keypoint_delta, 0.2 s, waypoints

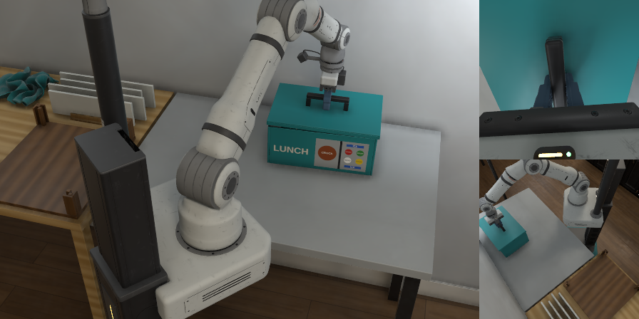R 251 1011 1559, -3 100 -2, 22 2 98, 18. Base. Camera 1177, -1 62 79, 100 1 0

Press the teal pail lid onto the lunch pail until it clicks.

R496499497502501509498500492 B500500500
